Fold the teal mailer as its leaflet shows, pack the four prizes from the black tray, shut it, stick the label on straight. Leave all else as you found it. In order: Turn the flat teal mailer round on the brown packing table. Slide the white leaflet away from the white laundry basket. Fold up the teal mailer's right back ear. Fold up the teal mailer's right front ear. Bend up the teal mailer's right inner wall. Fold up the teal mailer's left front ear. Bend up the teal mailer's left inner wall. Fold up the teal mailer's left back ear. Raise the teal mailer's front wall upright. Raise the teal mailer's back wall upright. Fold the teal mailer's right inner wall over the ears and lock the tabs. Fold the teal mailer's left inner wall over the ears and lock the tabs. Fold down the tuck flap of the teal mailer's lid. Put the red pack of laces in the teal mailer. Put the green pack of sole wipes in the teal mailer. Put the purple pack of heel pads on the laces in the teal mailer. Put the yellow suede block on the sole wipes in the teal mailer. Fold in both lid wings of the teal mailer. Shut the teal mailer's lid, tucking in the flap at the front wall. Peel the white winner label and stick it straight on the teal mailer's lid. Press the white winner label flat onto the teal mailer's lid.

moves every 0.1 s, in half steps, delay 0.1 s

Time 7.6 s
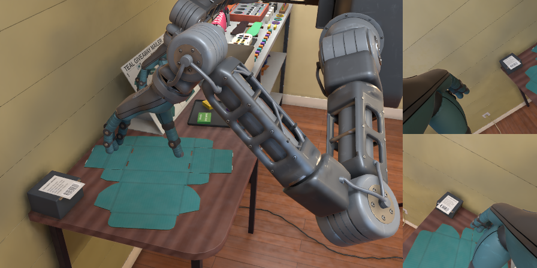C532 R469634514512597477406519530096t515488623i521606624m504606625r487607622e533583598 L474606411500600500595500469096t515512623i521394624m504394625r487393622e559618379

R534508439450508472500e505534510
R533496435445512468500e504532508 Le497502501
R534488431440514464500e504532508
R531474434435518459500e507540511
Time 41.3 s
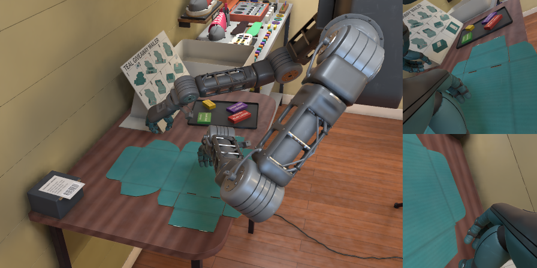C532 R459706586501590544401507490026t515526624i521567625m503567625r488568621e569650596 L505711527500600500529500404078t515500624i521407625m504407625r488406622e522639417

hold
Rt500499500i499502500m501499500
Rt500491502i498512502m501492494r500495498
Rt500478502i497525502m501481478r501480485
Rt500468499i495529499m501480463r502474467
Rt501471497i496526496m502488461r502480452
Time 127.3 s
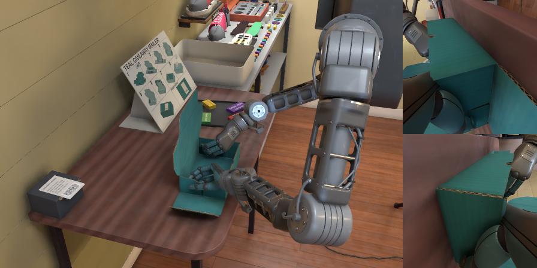C532 R501718568424558530472511405009t516530624i520555624m504553625r487551621e626659598 L489715515411544512485495401000t511460624i519448625m504447624r487448622e556652409

R519546493t500498500i500503500m500503500r500503500
R519546493
R519546491i500502500
hold
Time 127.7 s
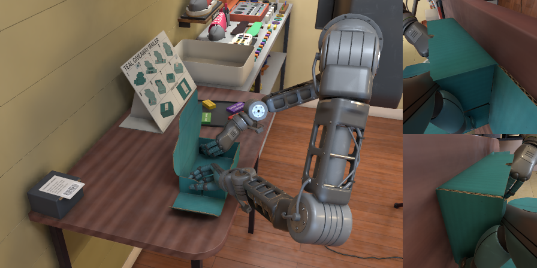C532 R501718568424558529473512405014t515528624i520557624m504556625r487553621e626658599 L489715515411544512485495401000t511460624i519448625m504447624r487448622e556652409

hold
hold
R516536497506496508500t500501500i501499501m500496500r500497500
R513528500505498506500
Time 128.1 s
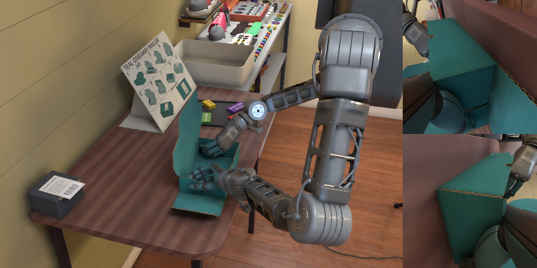C532 R501719568424559528473512404014t515528624i520557624m504556625r487554621e625658600 L488715515411544512485495401000t511460624i519448625m504447624r487448622e556652409

R508516501502498507500i500498501m500495500
R505506504501500511500i500496500
R503506505501500511500i500495500m501500500
R503506503t500502500i500497500m500499499r500498500
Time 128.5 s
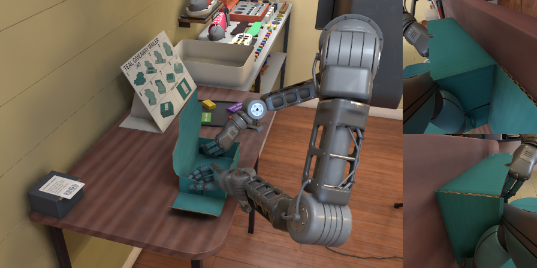C532 R502719568427562528473512404011t515528624i521555625m504552626r487551621e625659600 L488715515411544511485495401000t511460624i519448625m504447624r487448623e555652409

Rt501516496i499493497m500495497r500497500
Rt503529489i498486492m500490495
Rt504536483i498481489m501488494r501494497
Rr502493497 Lt505477490r501506497
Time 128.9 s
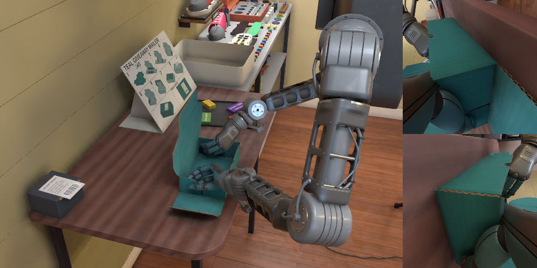C532 R501719568426561529473512404004t516532623i519552624m503551625r487549622e625658600 L488715515411544511485495401000t511460624i519448625m504447624r487448623e555652409

Rt504535484i500482491m502489494
Rm503489494
R505510504t503532486i498484492m503490495
R508516502t502527489i499487494m503491496r501495497
R508522502t501523492i499489496m503492497
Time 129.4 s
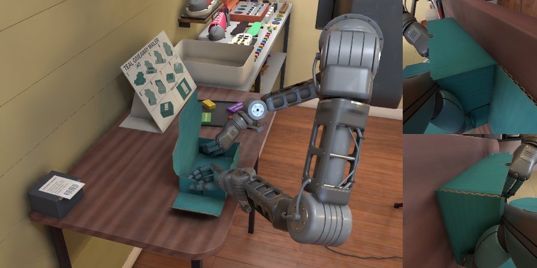C532 R501719568426561529473512404003t516532623i521551624m502550625r488549622e625658600 L488715515411544511485495401000t511460624i519448625m504447624r487448622e555652409

R510528501t501520493i500491496m503493496r500496498
R512532502t502519494i502492497m501495497r500498499
R512534502t502517495i501493497
Rt502516495m500495498
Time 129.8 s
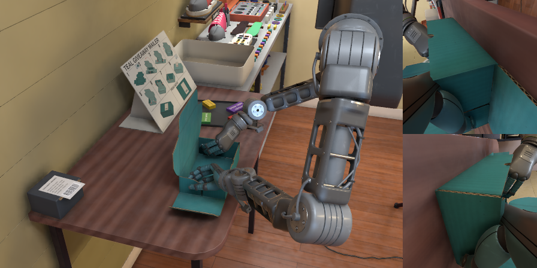C532 R501719568426561528473511404004t515532624i521551624m504550625r487549622e625658600 L488715515411544511485495401000t511460624i519448625m504447624r487448622e556652409

R512534502502498507500t502515495i500494497
Rm501496498
Rt502514496
Rt501512497i499495498m501496498
Rt501509498i499497499m500497499r500498499
R512534502t501507498i499498499r500499500
R514536502t501506499i500499500m500498499
Rt501505499
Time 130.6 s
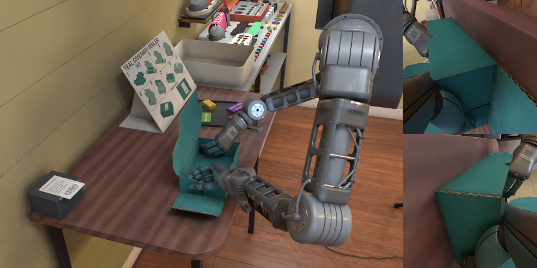C532 R502719568426562528473511404005t514531624i521552624m504551625r487549622e625658599 L488715515411544511485495401000t511460624i519448625m504447624r487448622e556652409

R515538500t502504499i500499500
Rt502504500i500499500
hold
Rt502503500m500498500
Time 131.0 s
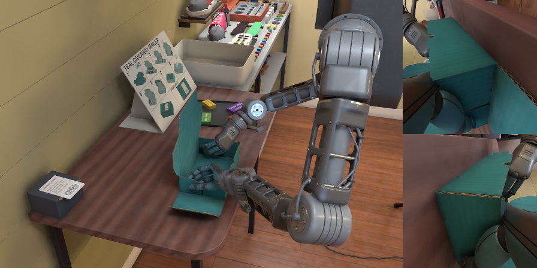C532 R502719568427563528472511405007t514530624i521553625m504551625r487550622e625658599 L488715515411544512485495401000t511460624i519448625m504447624r487448622e556652409

hold
Rt501503499
Rt501502499i500500499m500499499
R514538502t500501500i500500499r500499500
Rt500499500i500501500m500501500r500501500
R515540500t500497500i500503501m500503500r500504500
